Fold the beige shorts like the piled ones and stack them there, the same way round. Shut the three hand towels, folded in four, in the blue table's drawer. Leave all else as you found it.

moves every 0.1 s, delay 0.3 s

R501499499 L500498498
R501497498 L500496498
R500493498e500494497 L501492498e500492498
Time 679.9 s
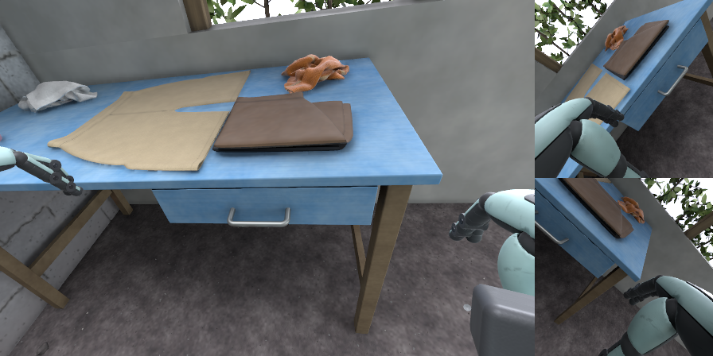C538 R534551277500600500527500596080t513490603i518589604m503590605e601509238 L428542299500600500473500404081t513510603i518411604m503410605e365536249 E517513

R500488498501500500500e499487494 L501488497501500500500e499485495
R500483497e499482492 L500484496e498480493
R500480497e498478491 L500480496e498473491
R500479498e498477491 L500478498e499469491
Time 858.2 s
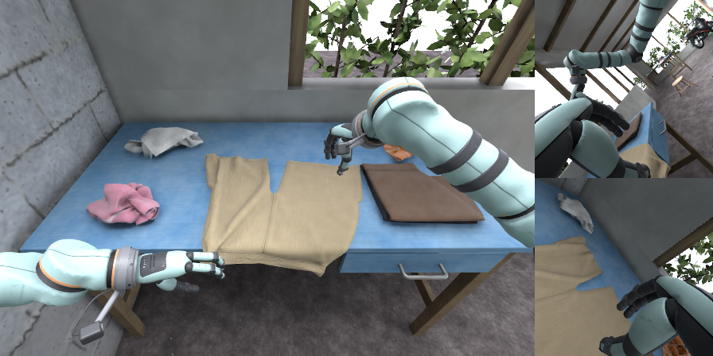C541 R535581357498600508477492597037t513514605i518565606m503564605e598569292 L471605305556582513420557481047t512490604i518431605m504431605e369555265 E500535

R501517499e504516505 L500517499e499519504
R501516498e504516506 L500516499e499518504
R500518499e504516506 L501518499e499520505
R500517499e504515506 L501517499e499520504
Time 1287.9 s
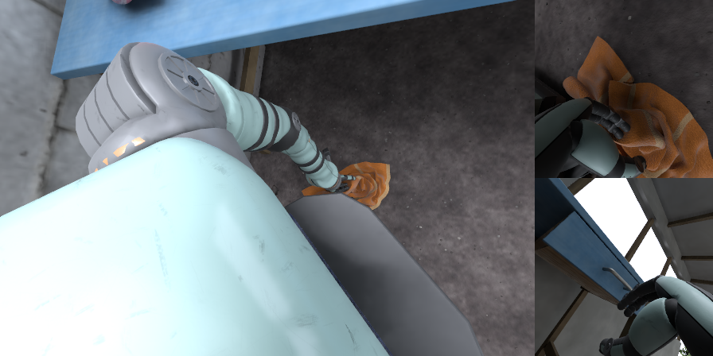C562 R600602226540552576546417533040t512513604i518566605m504566605e540584121 L467730284567573513565434538036t513482604i518434605m504434605e449610296 E557563

L500501499499501500500t500495500i500503500
L500501499t501485498i500510499m500505499
L500501500500501500500t500499500i500501500m500501500
L500501499t501489498i500509498m500505499
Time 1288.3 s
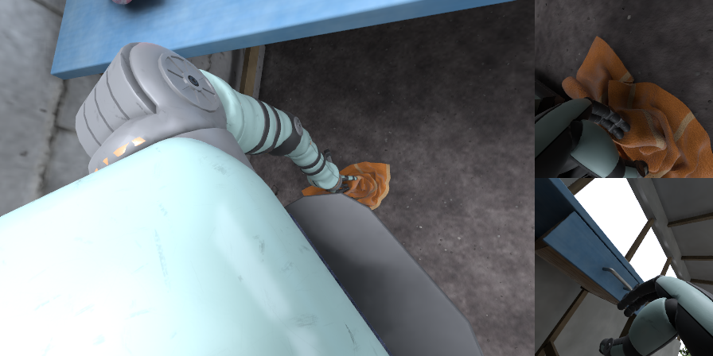C562 R600602226540552576546417533040t512513604i518566605m504566605e540584121 L466731283566574512566435537039t513486604i518435605m504435605e449611293 E557563

L500501499499501500500t499503501i500500501m500501500
L500500499499501501500t500497500i500503500
L500500499t501486496i499510498m500506499
Lt500500501i500503500m500504501
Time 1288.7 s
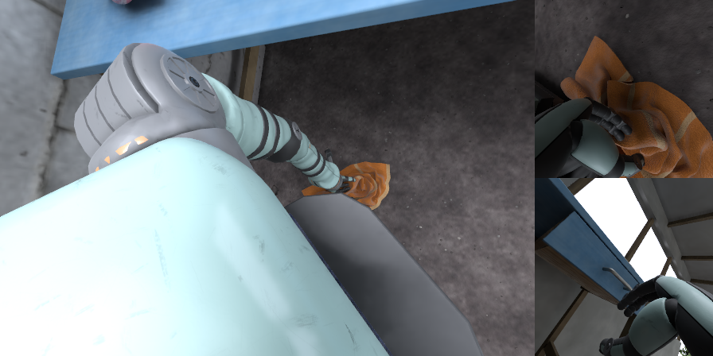C562 R600602226540552576546417533040t512513604i518566605m504566605e540584121 L467732283566574511567435536025t513477603i518442605m504439605e449611290 E557563

L499499500
L499499499499501500500t500500501i500501500m500501500
Lt501483494i500512496m500505498
L499498500500500501500t500498500i500502500m500504500
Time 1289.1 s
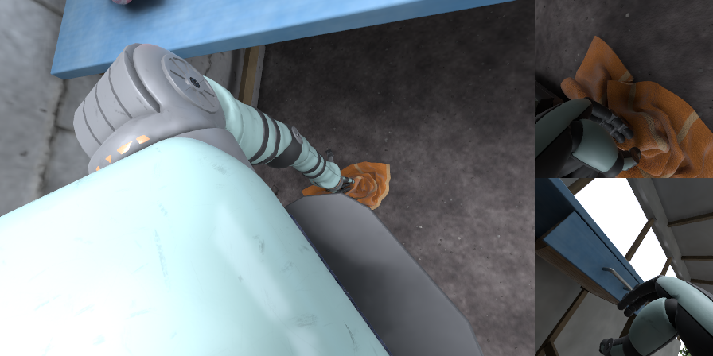C562 R600602226540552576546417533040t512513604i518566605m504566605e540584121 L467732283566575510568436536014t513472603i517447604m504443605e449612288 E557563

Lt500494498i500503499m500503499
L499499500t499508503i500495502m500499501
L499499499499500500500i500497501m500499500
L499498500499500501500t501494498i500504499m500503499
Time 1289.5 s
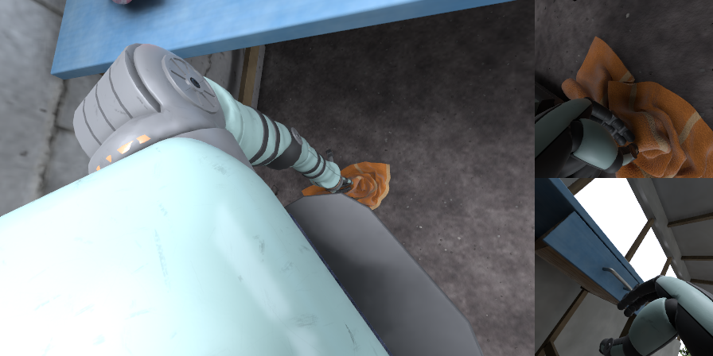C562 R600602226540552576546417533040t512513604i518566605m504566605e540584121 L466733282565576509569437536005t513466602i518452604m504446605e450612288 E557563

Lt500501501i500499501m500501501
L500498500t500497501i500502501m500503501
L499498499t499501502i500501501m500503501
L499499499499500501500t500498501i500504500m500505500
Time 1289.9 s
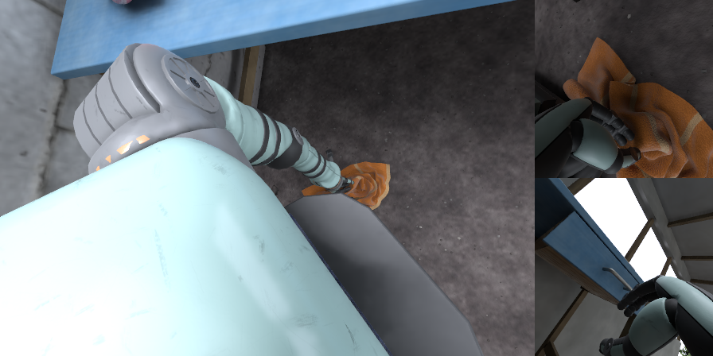C562 R600602226540552576546417533040t512513604i518566605m504566605e540584121 L466733282564576508569438537006t513468603i518451604m504447604e450612289 E557563

Lt500495500i500505500m500505500
L500498500500500500500t500495500i500504500m499505500
Lt500494500i500505500m499505500
Lt500494500i500505500m500506500
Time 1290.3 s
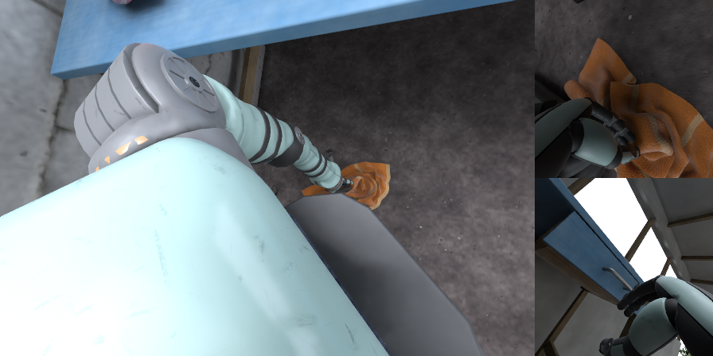C562 R600602226540552576546417533040t512513604i518566605m504566605e540584121 L466733282563577507570439538003t513468605i518453605m504451605e450612288 E557563

Li500506499m500506500
Lt500495499i500507498m500506500
Lt501487496i499508497m500504498
Lt503473489i498516493m501507495
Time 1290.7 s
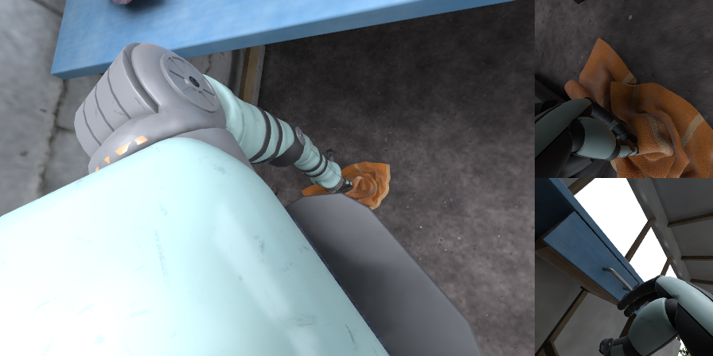C562 R600602226540552576546417533040t512513604i518566605m504566605e540584121 L466733282563577508570439537000t513464605i518455606m503457606e451612289 E557563

Lt506460477i496524486m502511492
Lt508457470i496529481m502514490
Lt509459471i496529481m501513491
Li496526483
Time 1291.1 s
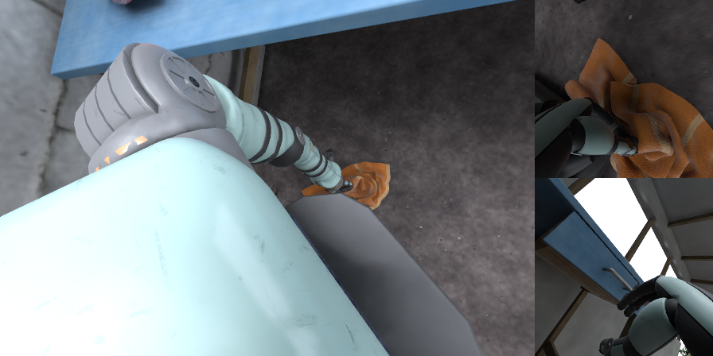C562 R600602226540552576546417533040t512513604i518566605m504566605e540584121 L466733282563577508570439537000t511461605i518458606m503460605e451612289 E557563

Lt509466475m502512493
hold
hold
hold
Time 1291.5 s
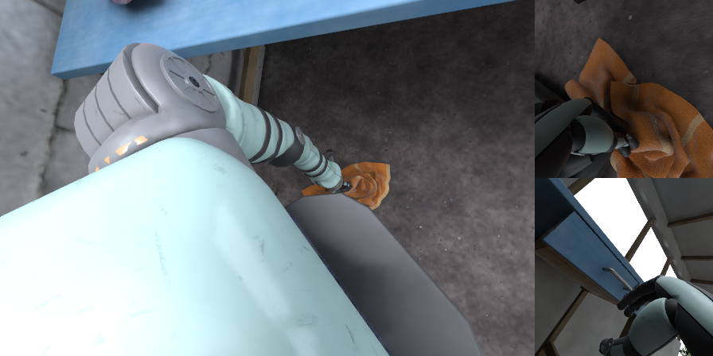C562 R600602226540552576546417533040t512513604i518566605m504566605e540584121 L466733282563577508570439537000t511452602i518462604m503462604e451612289 E557563

hold
Lt509471477m501506496
hold
hold
Lt509473479
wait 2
Lt509475480
Lt502514506i500496502m499491505
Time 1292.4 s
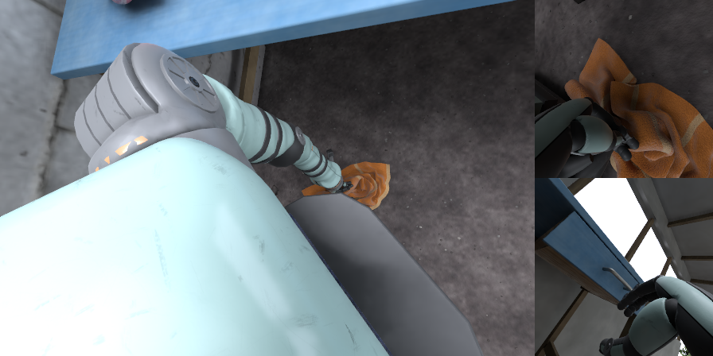C562 R600602226540552576546417533040t512513604i518566605m504566605e540584121 L466733282563577508570439537000t511446599i518463603m504467600e451612289 E557563

Lt502518505i500494502
Lt505486489i497517491m500501499
Lt508471477i496529482m500506495
Lt508470479i496527482m501506496
Lt507473481i496524484
Li497522485
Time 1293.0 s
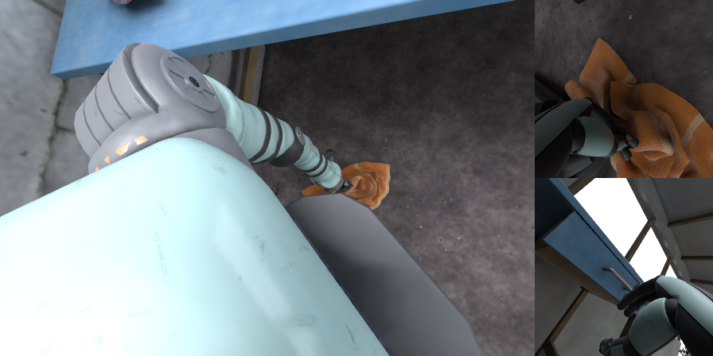C562 R600602226540552576546417533040t512513604i518566605m504566605e540584121 L466733282563577508570439537000t512448599i518463604m504467600e451612289 E557563

Lt509474480
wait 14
L503496499t509478483i497518488m500503498
L502493499t506490494i498510494m500499501
L501490500500500499500t504514504i500494501m499489504
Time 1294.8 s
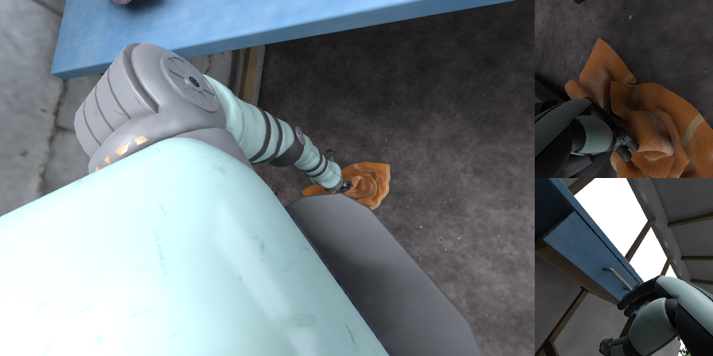C562 R600602226540552576546417533040t512513604i518566605m504566605e540584121 L466733282563577508570439537000t510446598i517465602m504468600e451612289 E557563

L499487500t502518506i501493502m499490505
L498486501t501523506i501490502m499487504e517491523
L499486501500500501500t501519506i500493502m499489505e518492519
L499489501t501523506i501488502m499487504e511494513
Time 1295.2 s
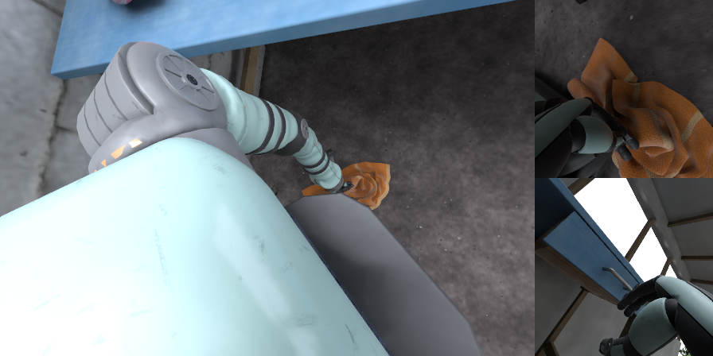C562 R600602226540552576546417533040t512513604i518566605m504566605e540584121 L467730282564576508569438537000t512447598i518462603m504467600e454609298 E557563

L499493500t500529508i502482502m498479505
L500496500t500533508i501476502m498475505
Lt499538509i502471504m498470507
Lt499542508i503467505m497468508
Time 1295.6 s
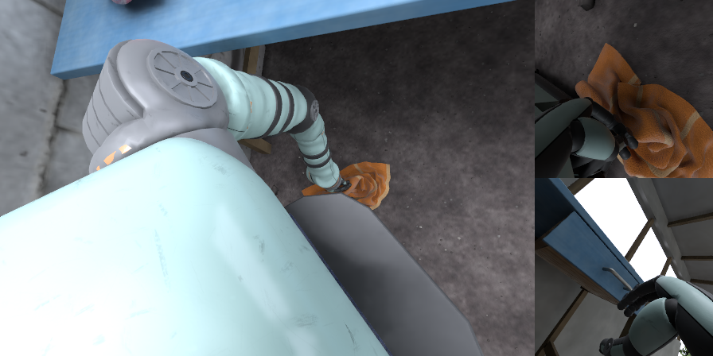C562 R600602226540552576546417533040t512513604i518566605m504566605e540583121 L465725282563577508570439537000t512450597i518462602m504466599e460606304 E557563

Lt497546509i503465507m497466509
Lt496551509i503459508m497463510
Lm498465509
Lt500546503i503466503m500475504
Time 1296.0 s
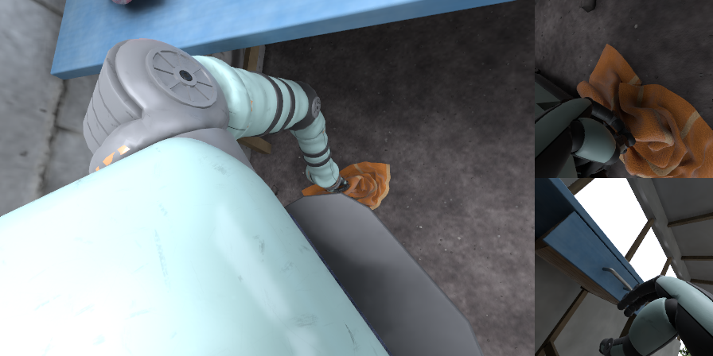C562 R600602226540552576546417533040t512513604i518566605m504566605e540583121 L466725282563577508570439537000t512451596i518459598m503458596e460606305 E557563

Li499489498m502487499
L500498501500499500500t503509498i498495499m502491500
L500495505501496499500
L500491510503492499500t502504499i499497499m501495500
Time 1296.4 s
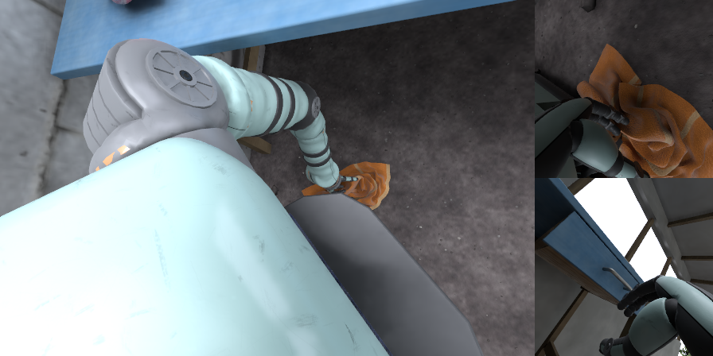C562 R600602226540552576546417533040t512513604i518566605m504566605e540583121 L466725282563577508570439537067t509501606i521419606m501423605e460606305 E557563

L499488515505487498500
L498486518505484498500t501504499i499496499m500496500e489493517
L498486518505483498500e488493516
L497487517506483497500m500498500e489494512
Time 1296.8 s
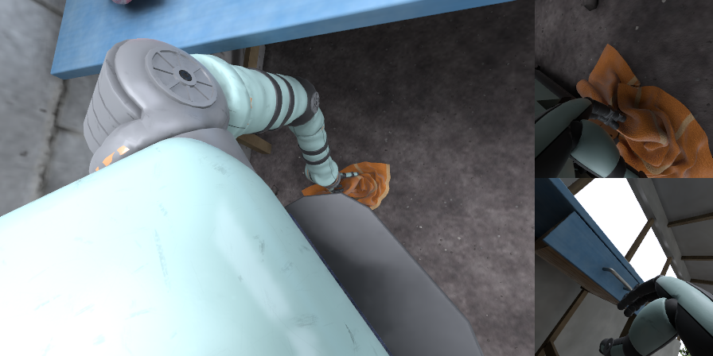C562 R600602226540552576546417533040t512513604i518566605m504566605e540583121 L466723285563576514567437540079t511507604i519415605m503415605e460605307 E557563

L497488516506484497500t501503499i499498499m500497499e486495510
L496489514505484497500e484496508
L496490512506484497500t500504498i500496498m500496498e487497505
L495491510506484498500t500504498i500496498m500496498e490499502
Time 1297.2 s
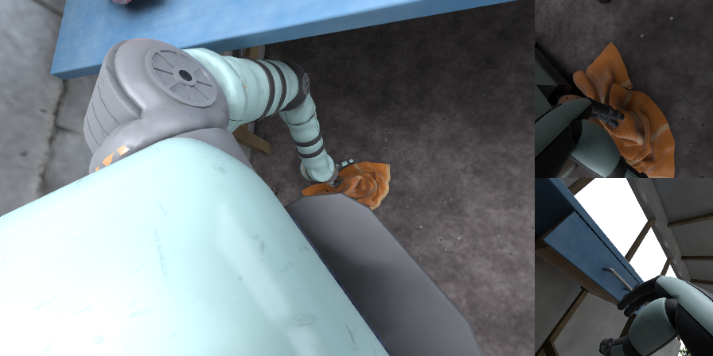C562 R600602226540552576546417533040t512513604i518566605m504566605e540583121 L465717294559571538551431551081t512510603i518411604m503411605e454601315 E557563

L494493509506483498500t500504497i500495497m500496497e492500500
L493495506505483498500t500503498m500497498e493502497
L494496503505484498500t500504498i500496498m500496498
L493498501504483498500t500505497i500495497m500495497e488503493
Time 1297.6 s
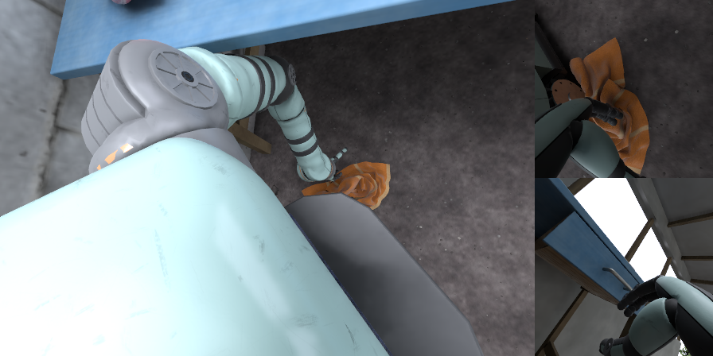C562 R600602226540552576545417533040t512513604i518566605m504566605e540583121 L463713300548566558535425556081t513514601i518407602m503406603e449600317 E557563

L492499500502483499500e484503493
L492499501501483500500t500505497i500496497m500495497e484502494
L491499500500483499500e484501494
L489499500500482499500t500504497i500496497m500496497e483501493
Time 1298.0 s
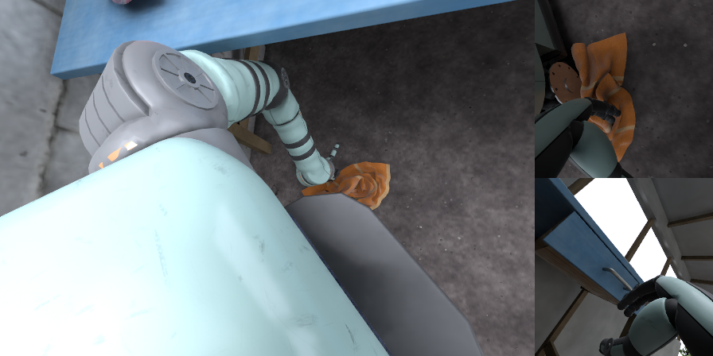C562 R600602226540552576546417533040t512513604i518566605m504566605e540583121 L459712302532560573518421558081t513519599i518402599m503402600e444601315 E557563

L489498500500482500500t500503498e483501493
L488499500500483500500t500504497i500496497m500497497e483501492
L488499499500483500500m500497498e484501491
L487499498500483500500t500504497i500496497m500496497e484501490
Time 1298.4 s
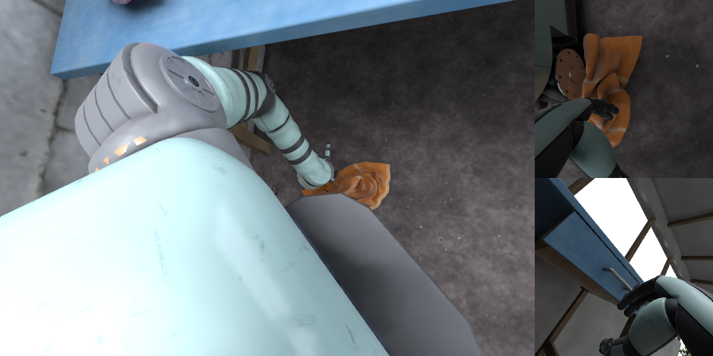C562 R600602226540552576546417533040t512513604i518566605m504566605e540583121 L454712303512560579501420561081t513524596i518398596m503397597e436602312 E557563

L486500498500483499500e484501489
L486500497500483499500t500504496i500496496m500496497e484501488
L485499496500483500500e484501486
L485499496500484500500t500502497i500497497m500497498e486501487
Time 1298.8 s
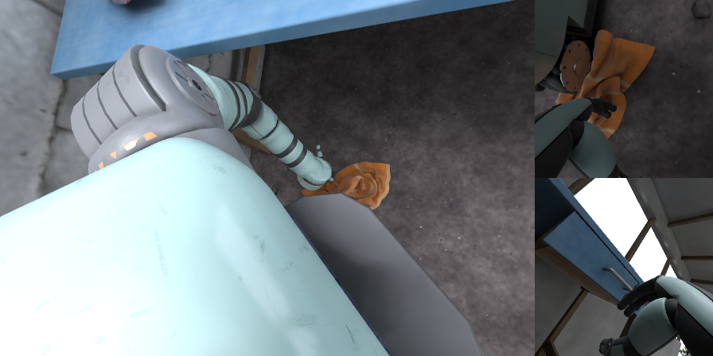C562 R600602226540552576545417533040t512513604i518566605m504566605e540583121 L448712302490561579485421559081t513528593i518394593m503393594e429602308 E557563

L489500496500488500500e490501489
L493500497500493500500
hold
hold
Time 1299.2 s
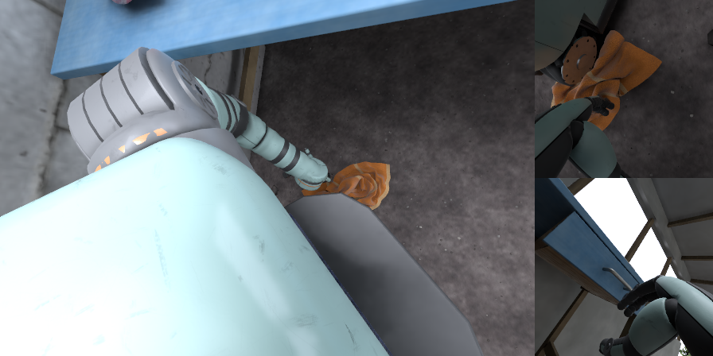C562 R600602226540552576545417533040t512513604i518566605m504566605e541584121 L441712301471561574471421554081t513531589i518391590m503390592e423602303 E557563

L502499502501504500500
L503499504501508500500e499500498
L505499505500512501500e498500497
L506499506500516502500
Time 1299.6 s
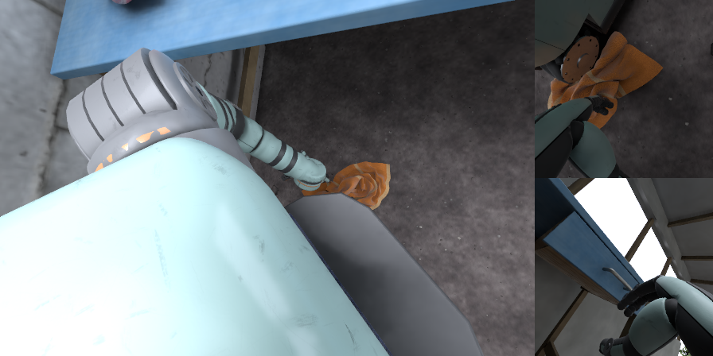C562 R600602226540552576545417533040t512513604i518566605m504566605e540584121 L440712301468560573469421552081t513531589i518390589m503389591e422602302 E557563

L506499506500517501500
L506499506501517501500
L506500505501517501500
L506500505500517502500
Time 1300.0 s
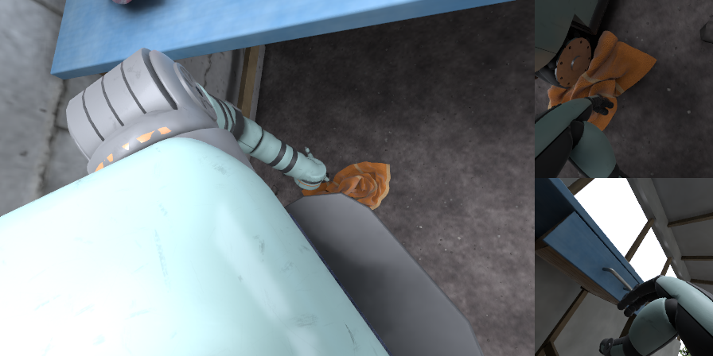C562 R600602226540552576546417533040t512513604i518566605m504566605e541584121 L443712303483560578482420557081t513531589i518390589m503389591e422602302 E557563

L505500504500517502500
L505500503501517501500e507500506
L506500502501517501500
L506500501500516502500
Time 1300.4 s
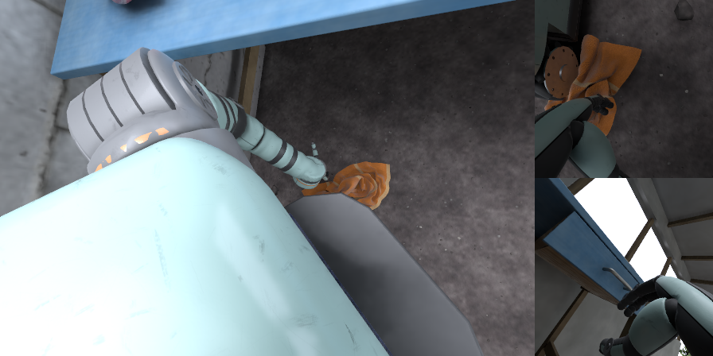C562 R600602226540552576546417533040t512513604i518566605m504566605e540584121 L446713306502559581500419559081t513531589i518390589m503389591e424602304 E557563

L506500500500516502500
L505500500500517501500
L505501500500517501500
L505502499500517502500
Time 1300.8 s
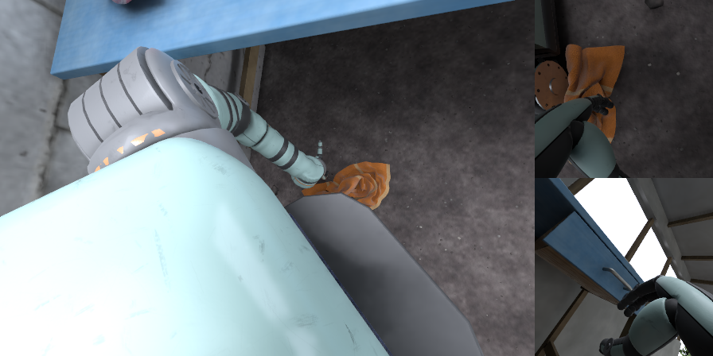C562 R600602226540552576546417533040t512513604i518566605m504566605e540584121 L450713306522559578516419556081t513531589i518390589m503389591e426602306 E557563

L506502498500517502500
L505503497500517501500
L505504497500517501500e509502500
L505505496500516502500e511503500
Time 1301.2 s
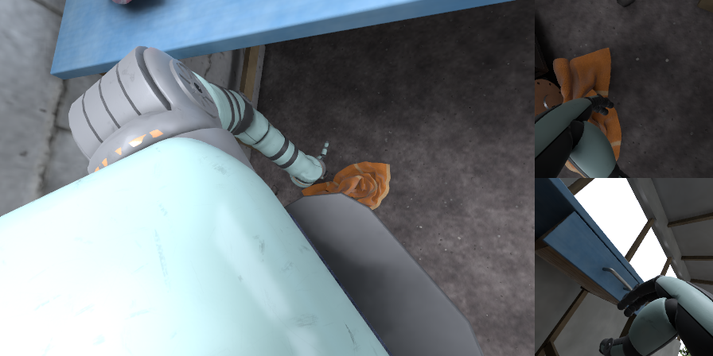C562 R600602226540552576546417533040t512513604i518566605m504566605e540584121 L453714306540559570533420550081t513531589i518390589m503389591e428602307 E557563

L506505495500516502500e510504499
L505506495500517502500
L506506494499517502500
L505506493499516501500
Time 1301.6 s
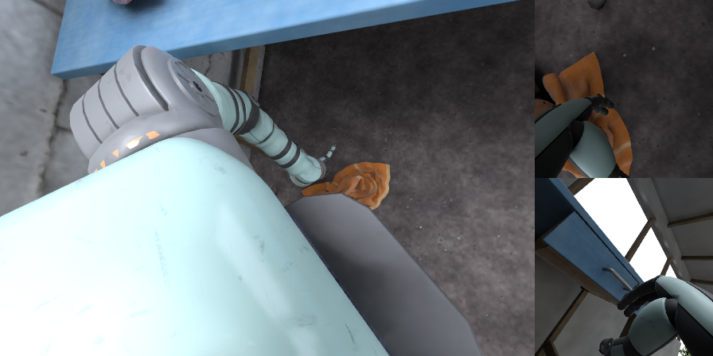C562 R600602226540552576546417533040t512513604i518566605m504566605e541584121 L455717303555561558546421539081t513531589i518390589m503389591e432604306 E557563

L503504495500513501500
L502502497500508501500
L502501498
L500500499500501500500
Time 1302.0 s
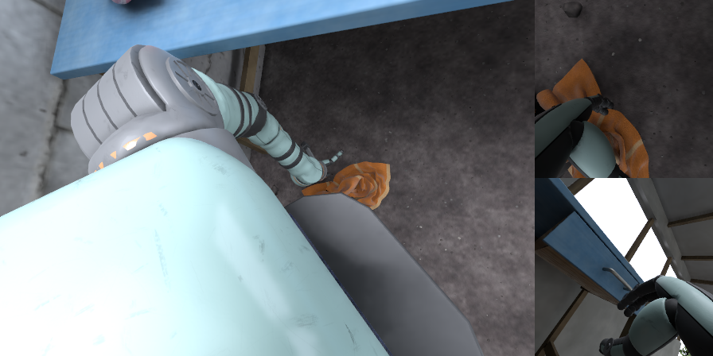C562 R600602226540552576546417533040t512513604i518566605m504566605e540583121 L458720300566562542556422527081t513531589i518390589m503389591e434605304 E557563

hold
hold
hold
Lt511493506i501498499m500499500
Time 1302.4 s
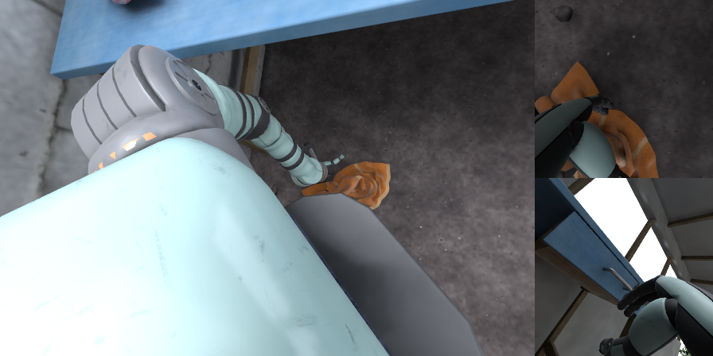C562 R600602226540552576546417533040t512513604i518566605m504566605e540584121 L459721299568563538558422524081t513531589i518390589m503389591e435605304 E557563

Lt533471511i505493496m501492499
Lt550439503i508490492m501485496
Lt540413484i509490490m502482492
Lt518420474m501489495
Lt498447478m501494495
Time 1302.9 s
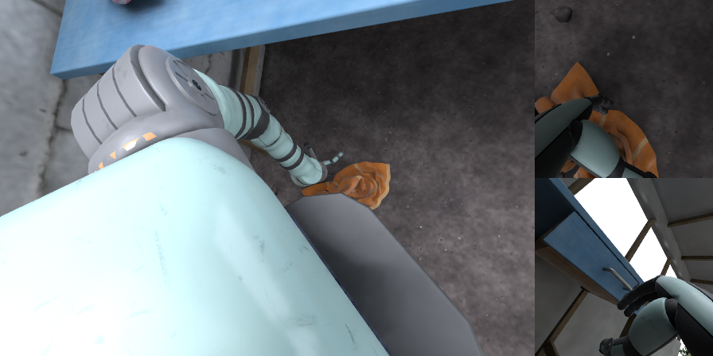C562 R600602226540552576546417533040t512513604i518566605m504566605e540584121 L458721299568563538558422524081t542508599i522383586m504381590e435605304 E557563

Lm500498498
Lt492491497
L500499500t496496498
L501502500
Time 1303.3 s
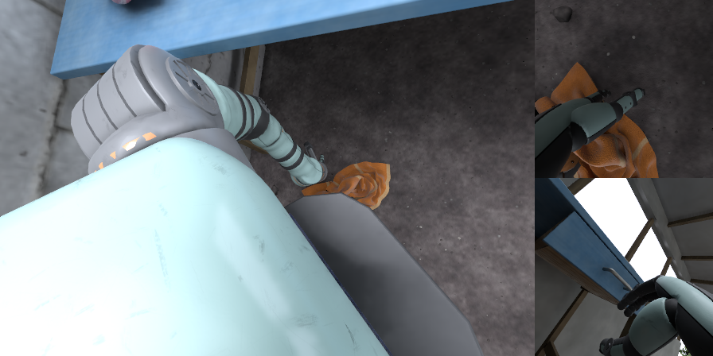C562 R600602226540552576546417533040t512513604i518566605m504566605e540584121 L458721299568563538558422524045t562431574i528377578m505369583e435605304 E557563

L501506500
L500511499
L501514499
L502513498
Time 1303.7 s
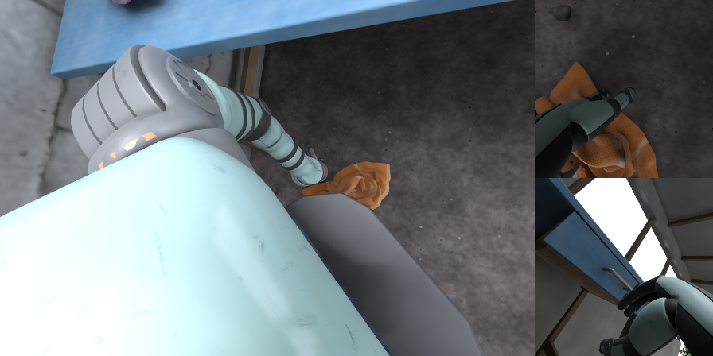C562 R600602226540552576546417533040t512513604i518566605m504566605e540584121 L459723299568563538558422524041t558427573i528377578m505368582e435606301 E557563

L500511497
L500507497
L501503497499500500500
L502501496498500499500
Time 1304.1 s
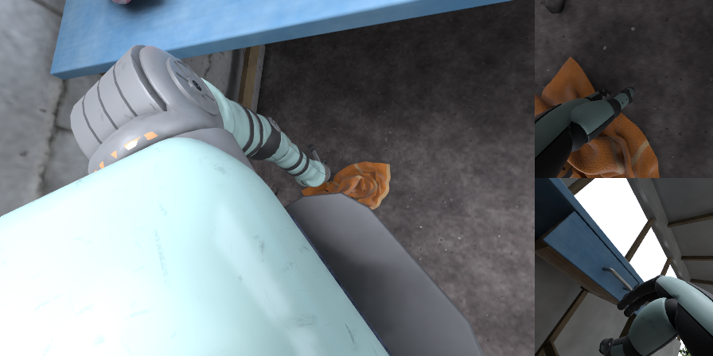C562 R600602226540552576546417533040t512513604i518566605m504566605e540584121 L459729299568562538558422524041t558427573i528377578m505368582e440611290 E557563

L503500496
L504499495498500499500
L505499493498500498500
L505499492498500498500
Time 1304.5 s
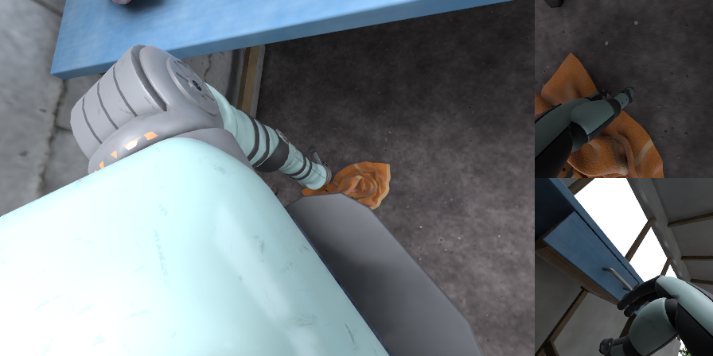C562 R600602226540552576546417533040t512513604i518566605m504566605e540584121 L460730298569563537558422525041t558427573i528377578m505368582e442612287 E557563

L505498491498500498500
L506498492498500498500
L506499492498500499500
L505499492498500499500
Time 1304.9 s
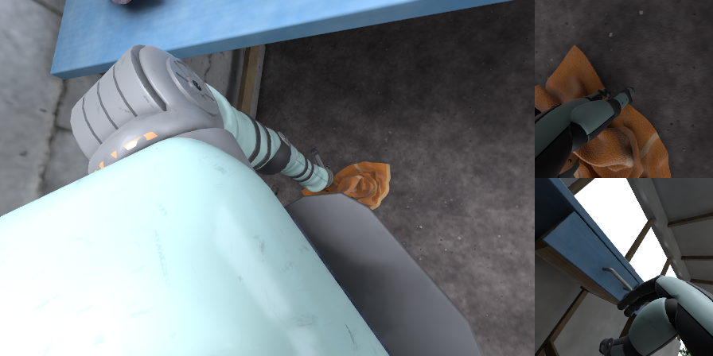C562 R600602226540552576546417533040t512513604i518566605m504566605e540584121 L463730294570562535556422528041t558427573i528377578m505368582e443612285 E557563

L505498492498500498500
L505498492498500498500
L504499494498500498500
L504498494497500498500
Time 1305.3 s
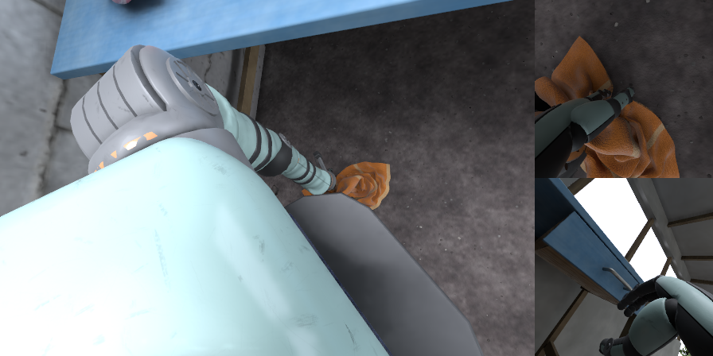C562 R600602226540552576546417533040t512513604i518566605m504566605e540584121 L465730290571562533554421530041t558427573i528377578m505368582e444612285 E557563

L504498494496500498500
L503498494496500497500
L503498494497500497500
L503497495497500497500m498501500
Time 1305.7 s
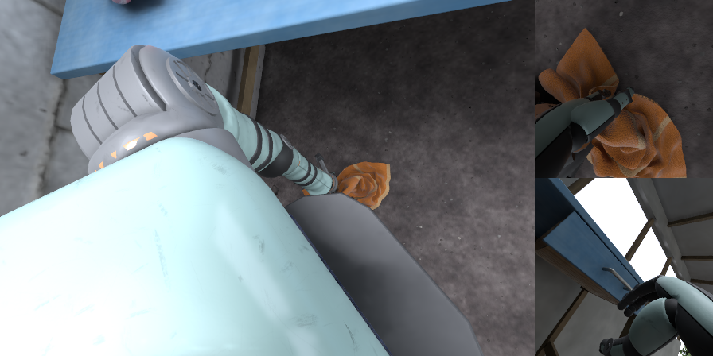C562 R600602226540552576546417533040t512513604i518566605m504566605e540584121 L467730287573561530552422534041t558427573i528377578m506368582e445612284 E557563

L503497496497499497500m497501500
L502496497497499497500m496501500
L502495498497500498500m495501501
L502496498497500498500
